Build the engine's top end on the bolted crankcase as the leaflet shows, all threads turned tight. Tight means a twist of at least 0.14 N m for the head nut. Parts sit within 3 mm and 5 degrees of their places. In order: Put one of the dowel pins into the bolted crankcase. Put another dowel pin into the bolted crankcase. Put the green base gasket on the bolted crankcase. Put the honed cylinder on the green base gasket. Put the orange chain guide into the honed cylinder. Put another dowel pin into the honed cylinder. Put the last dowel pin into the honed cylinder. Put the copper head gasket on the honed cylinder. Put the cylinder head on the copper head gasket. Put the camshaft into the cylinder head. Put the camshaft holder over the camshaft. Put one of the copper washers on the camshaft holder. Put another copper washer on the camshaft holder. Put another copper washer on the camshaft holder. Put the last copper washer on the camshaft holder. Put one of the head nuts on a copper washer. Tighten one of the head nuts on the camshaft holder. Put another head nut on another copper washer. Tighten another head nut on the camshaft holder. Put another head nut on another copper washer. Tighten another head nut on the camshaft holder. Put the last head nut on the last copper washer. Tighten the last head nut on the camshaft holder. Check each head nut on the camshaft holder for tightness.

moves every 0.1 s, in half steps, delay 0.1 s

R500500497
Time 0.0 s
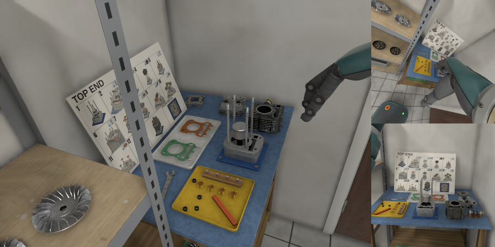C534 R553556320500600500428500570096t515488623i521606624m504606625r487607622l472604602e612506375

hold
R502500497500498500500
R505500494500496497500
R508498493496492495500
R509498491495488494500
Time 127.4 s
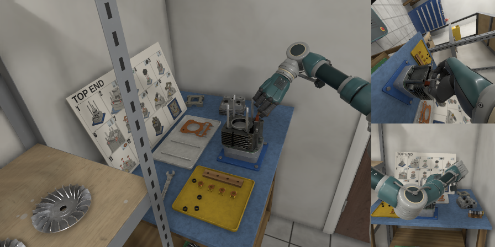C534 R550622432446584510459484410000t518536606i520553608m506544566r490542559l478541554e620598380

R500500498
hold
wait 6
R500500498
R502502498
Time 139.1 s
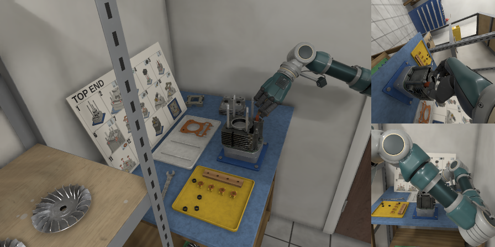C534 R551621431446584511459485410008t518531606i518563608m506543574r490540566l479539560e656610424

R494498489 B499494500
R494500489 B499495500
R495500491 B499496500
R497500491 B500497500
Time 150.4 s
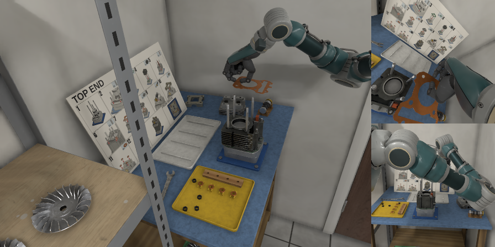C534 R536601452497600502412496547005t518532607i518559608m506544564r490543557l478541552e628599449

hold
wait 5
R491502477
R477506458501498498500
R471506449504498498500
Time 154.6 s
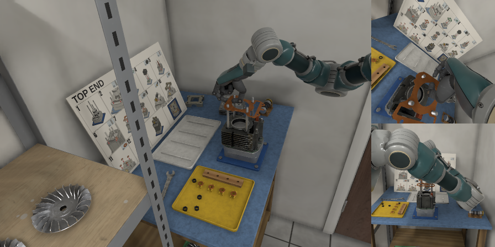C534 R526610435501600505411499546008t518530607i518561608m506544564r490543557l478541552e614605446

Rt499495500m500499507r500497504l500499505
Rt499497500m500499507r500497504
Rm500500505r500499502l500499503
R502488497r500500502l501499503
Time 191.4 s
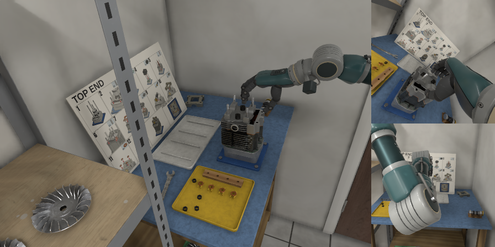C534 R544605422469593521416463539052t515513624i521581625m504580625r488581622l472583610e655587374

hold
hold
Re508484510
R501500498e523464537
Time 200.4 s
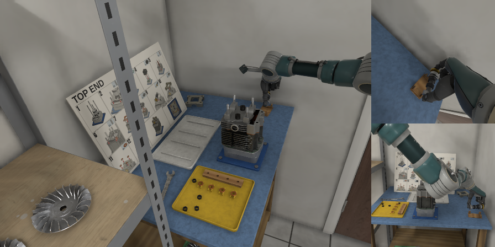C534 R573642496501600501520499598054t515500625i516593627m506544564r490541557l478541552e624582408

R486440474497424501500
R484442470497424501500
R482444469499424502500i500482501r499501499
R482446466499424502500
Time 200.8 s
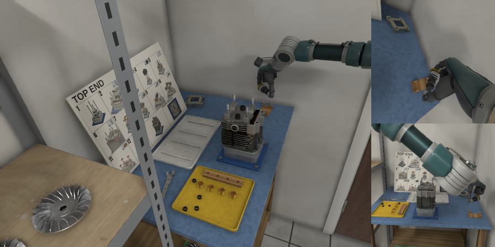C534 R570630491501600501465500594054t515500625i516593627m506545563r490542556l478542551e640571411

R481448463499424502500
R480448462498424503500
R479452459496424502500
R477452458499424502500
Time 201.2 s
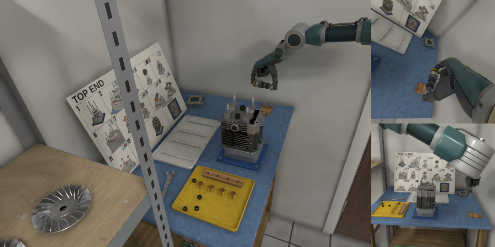C534 R566619483500600501421499561054t515500625i515593627m506545563r489542556l478542551e648557416

R478456457499424502500
R477456456497424501500
R475458454497424501500
R475460454499424502500
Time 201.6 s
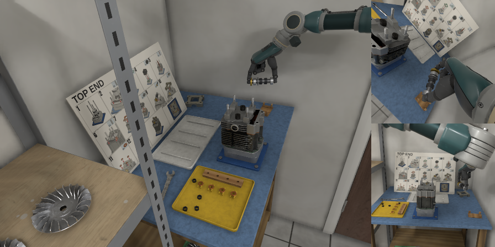C534 R561611474500600501400500509054t515500625i515593626m506545563r489542556l478542551e646552420

R476462453497424501500
R477464451497426501500
R476464450497426501500
R476466450497424501500
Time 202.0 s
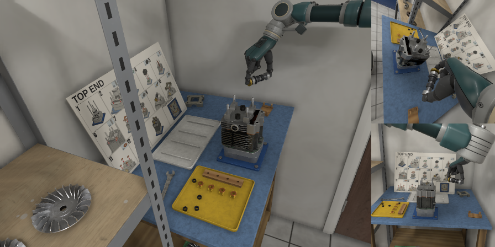C534 R555604465499600500411500455054t515500625i515593626m506545563r489542556l478542551e637550425

R474468449497424501500
R472472448498426499500
R472472448498426499500
R471474447497424501500e431500514
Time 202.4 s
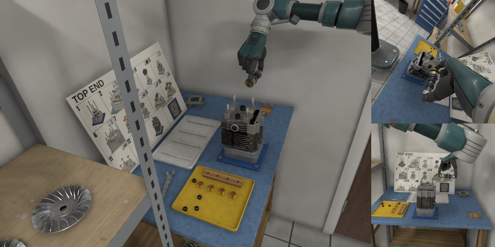C534 R550598454499600500448499414054t515500625i515593626m506545563r489542556l478542551e624553429

R472476445497424501500e440478518
R473478446500426500500e442468519
R473480446500426500500e440472515
R470484444498426499500e437474511
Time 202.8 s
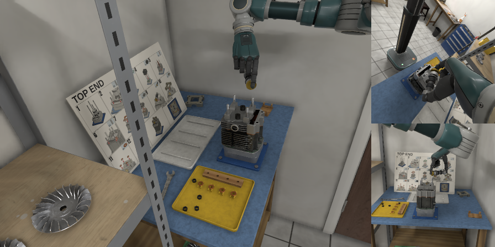C534 R543593443500600499502499400054t515500625i515593626m506545563r489542556l478542551e611550432

R471488442498426499500e437476508
R471490442500426500500e440466508
R472500445499426502500e438460507
R474508449497428501500e440460503
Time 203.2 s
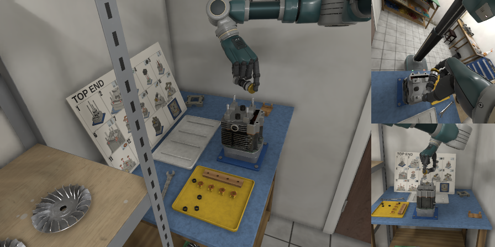C534 R537591432500600499555499416054t515500625i515593627m506545563r489542556l478542551e599544434

R481518461498438499500e451474498
R489520473500454500500e465492496
R497516486500472500500e481496497
R502508494500486500500e491496499
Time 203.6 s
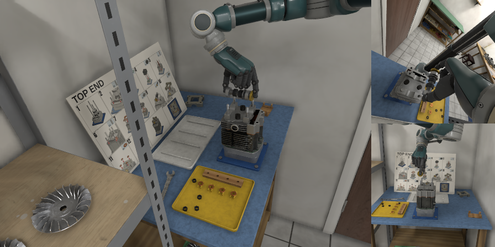C534 R533594424501600499584499446054t515500625i515593626m506545563r489542556l478542551e588538434

Re493496500
hold
hold
hold
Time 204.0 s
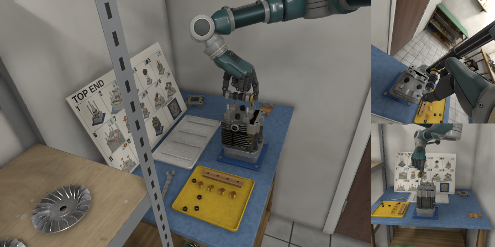C534 R532596423501600499589499455054t515500625i515593626m506545563r489542556l478542551e587537434

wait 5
R511506519e505488503
R519516537500502500500e510474507
R519514537e508478506
R513508523e508490503
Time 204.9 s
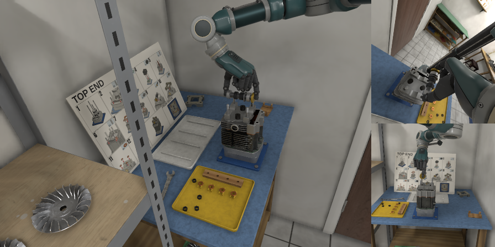C534 R534598427501600499589499454054t515500625i515593626m506545563r489542556l478542551e588535435

R506506509e500500500
R503508499e496500499
R501514496
R501522496
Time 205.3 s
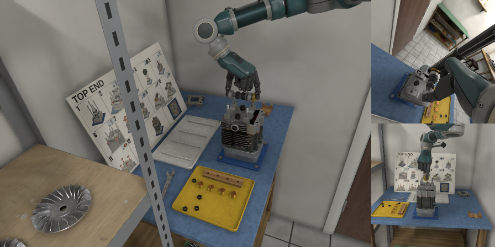C534 R536601431501600499589499454054t515500625i515593626m506545563r489542556l478542551e589533435

R502526497
R502526497
R501524498
R502526497
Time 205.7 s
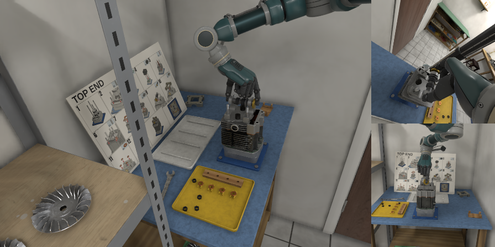C534 R536605431501600499589499454054t515500625i515593626m506545563r489542556l478542551e588535435

R502526497
R501524496
R501514496
hold
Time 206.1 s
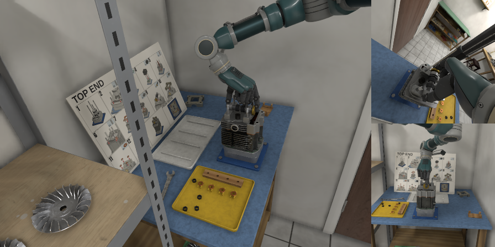C534 R536612431501600499589499454054t514500625i515593626m506545563r489542556l478542551e587538434

hold
R501500498t500511501i500491501
Rt500501500i500500501
Rt500499500i500501500
Rt500498500i500500501
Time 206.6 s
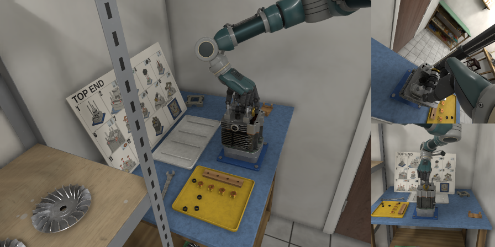C534 R536613431500600499589499454056t514499625i515595626m506545563r489542556l478542551e587538434

Ri500498500
Rt501500501i500499500
R501488496i500501500
R502464497
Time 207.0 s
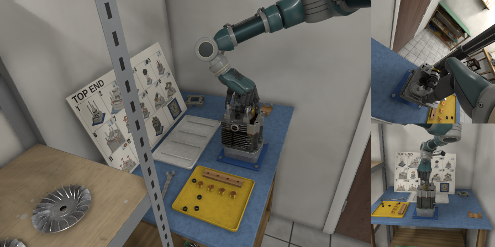C534 R536613431501600499589499454060t514495625i515596626m506545563r489542556l478542551e587538434

R502448497
R501444498m500500502r500499501l500499501
R501448498t500498499i500502499m500499505r501497503l500500503
R499458497t500497499i500504499m500500506r500499506l501498505
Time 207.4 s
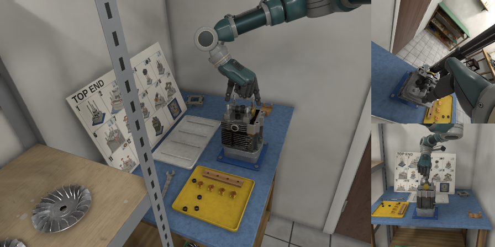C534 R536604431500600499589499454060t515496625i515597626m506545563r490542556l478542551e589535435

R501472496t500496499m500500506r500499505l501499503
R499484497i500505499m500500506l501498505
Rm500499505r500500502
Rr500500502
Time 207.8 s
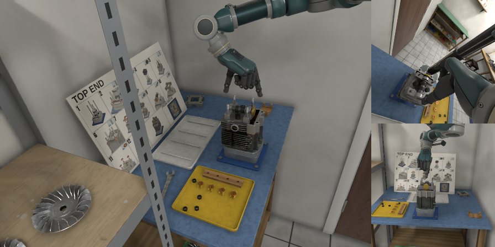C534 R536598431501600499589499454066t515492624i515601625m506544571r490540562l478540556e589533435

Rr500500502l500500502
Rr500500502
Rr500500502
R502498497
hold
R502498494
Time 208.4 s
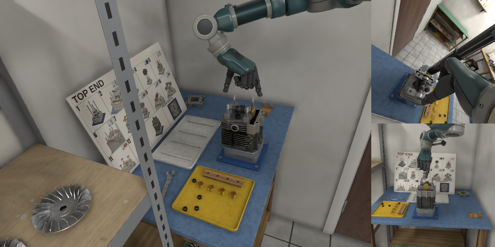C534 R536598431501600499589499454065t515492624i515600625m506543574r490540566l478539560e589533435

R501498491 B501498500
R500500486 B502496500
R501500484 B503493500
R499500483e497492501 B503492500
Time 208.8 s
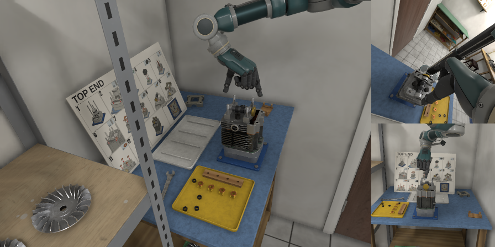C534 R536598430501600499589499454065t515492624i515600625m506543574r490540566l478539560e589533436

R500498478e497494501 B504490500
R499496473 B504489500
R498498470 B505488500
R498500470 B505487500
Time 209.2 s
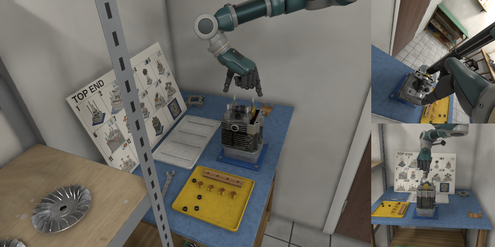C534 R536597431501600499589499454065t515492624i515600625m506543574r490540566l478539560e589533441

R498500467 B505486499
R499498466 B505486499
R500498464 B506485500
R498498463 B506485500
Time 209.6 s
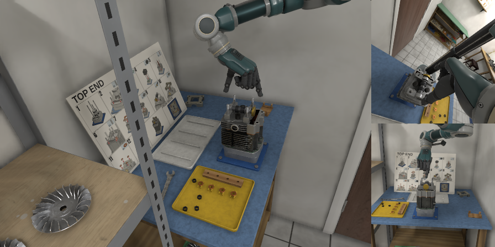C534 R536598431501600499589499454065t515492624i515600625m506543574r490540566l478539560e590533447

R497500464 B506485500
R498500467 B506485500
R499498466 B506485500
R499498468 B506486500
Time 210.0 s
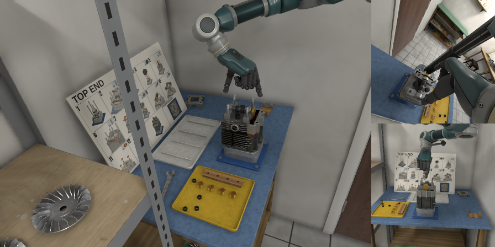C534 R536598431501600499589499454065t515492624i515600625m506543574r490540566l478539560e589534453

R499498468 B505487499
R498498470 B505488500
R499498473 B504489500
R500498478 B504490500
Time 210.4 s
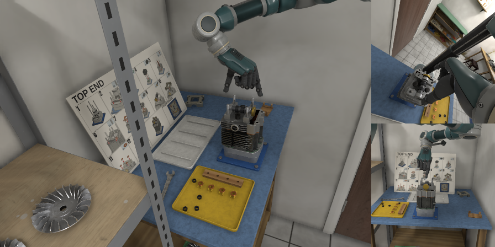C534 R536597431501600499589499454065t515492624i515600625m506543574r490540566l478539560e588535459

R501500481 B503492500
R501500484 B503494500
R500500486e497492501 B502495500
R499498490e497492501
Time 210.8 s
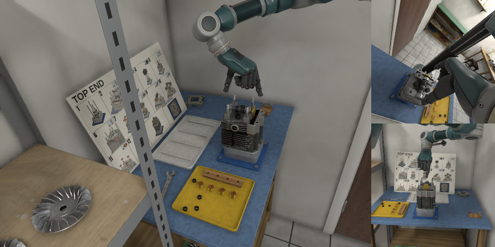C534 R536598431501600499589499454065t515492624i515600625m506543574r490540566l478539560e587536462

hold
hold
hold
hold
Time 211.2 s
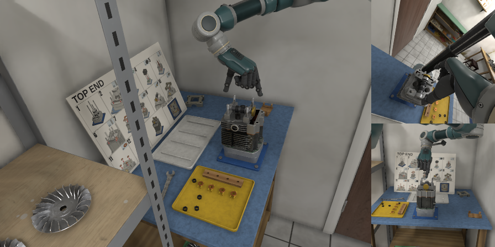C534 R536597431501600499589499454065t515492624i515600625m506543574r490540566l478539560e586535463

R501498498
Re502506501
Re502512501
Re503514502
Re503514502
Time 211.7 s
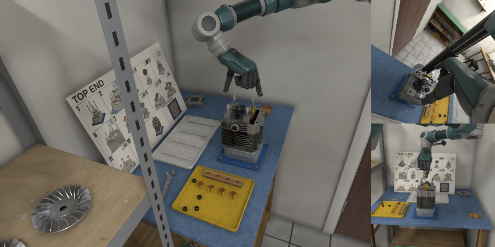C534 R536597431501600499589499454065t515492624i515600625m506543574r490540566l478539560e587536463

Re503518502
R499496497e503518502
Re501520503
Re501522503
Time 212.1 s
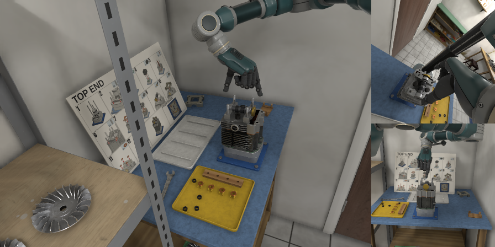C534 R536597431501600499589499454065t515492624i515600625m506543574r490540566l478539560e587539464

Re503524502
Re502524501
Re502522501
Re499520502
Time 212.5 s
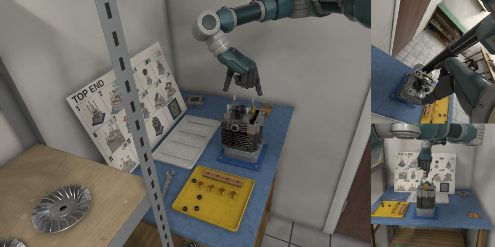C534 R536597431501600499589499454065t515492624i515600625m506543574r490540566l478539560e587544464

Re499524502
R499500497e499528502
Re499524502
Re499514502
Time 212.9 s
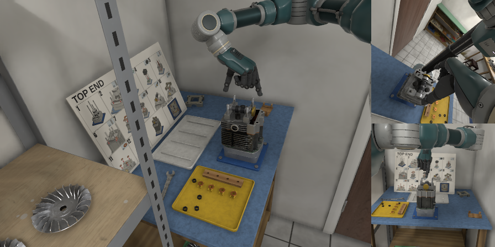C534 R536597431501600499589499454065t515492624i515600625m506543574r490540566l478539560e587549464

Re501508503
hold
hold
hold
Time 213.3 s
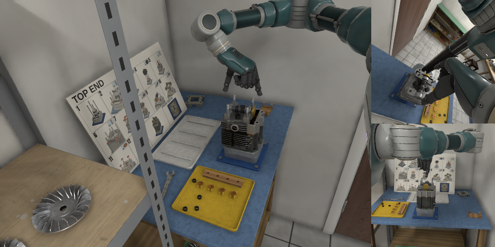C534 R536597431501600499589499454065t515492624i515600625m506543574r490540566l478539560e587551464

Re501502498
Re501502498
Re501500498
Re502502497
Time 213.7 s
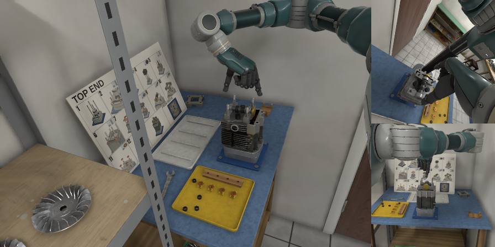C534 R536597431501600499589499454065t515492624i515600625m506543574r490540566l478539560e587551464

Re502504497
Re502506497
Re501504496
R499500497e502502494
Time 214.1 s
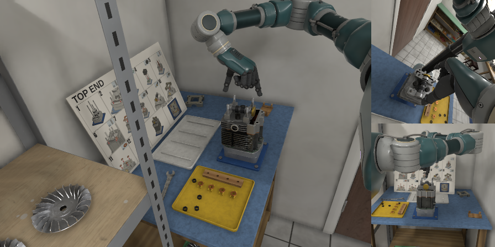C534 R536597431501600499589499454065t515492624i515600625m506543574r490540566l478539560e587552464

Re502502494
Re503502495
Re502500497
Re502500497
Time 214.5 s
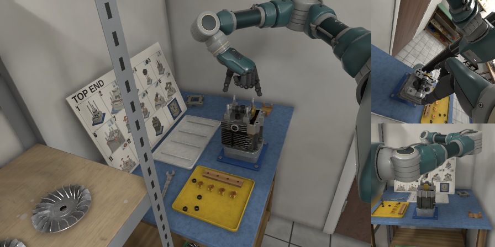C534 R536597431501600499589499454065t515492624i515600625m506543574r490540566l478539560e588552462

Re502500497
hold
hold
hold
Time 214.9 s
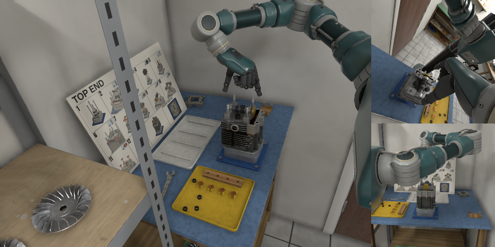C534 R536597431501600499589499454065t515492624i515600625m506543574r490540566l478539560e588552462

hold
R496490514499516502500t500504500i500498500
R487484534498534503500t500505500i500497500
R477496564495554504500t500505500i500498500
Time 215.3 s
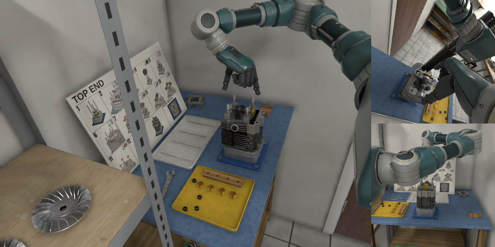C534 R535596433500600498585499447061t515494624i515597626m506543574r490540566l478539560e589552462

R470514585494566506500t500503500i500502499e526518508
R465528597496572507500i500504498e522520507
R466532595499574509500i500504498e519522508
R465538592499576509500t500504501e519524508
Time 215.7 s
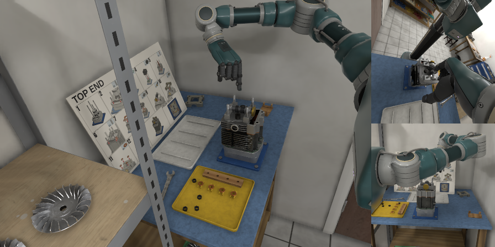C534 R528599452495600495550498413056t515498624i515593627m506543574r490540566l478539560e593555463

R466540590501576510500t500515501i500494501m500500498r500501498l501500498e517522507
R466544590501576510500t500499500i500504498m500500501r500500501l501500500e516522506
R467544589503574509500t500496499i500506498m500500501r500500501
R466546588505574511500m500500501l500500501
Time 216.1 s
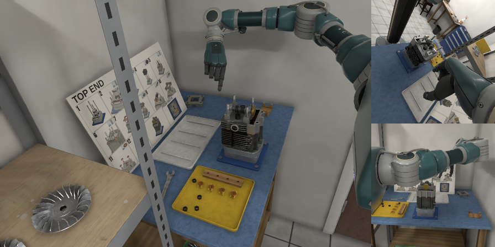C534 R520608472487599499496498400048t515504625i515590628m506543574r490540565l479539559e597560465

R464546587507576512500i500506498
R466548588508576510500i500505498
R467548586509576508500e502518504
R463550584509574508500t501510501i500499500m500500499r500500499l500500499e494512501
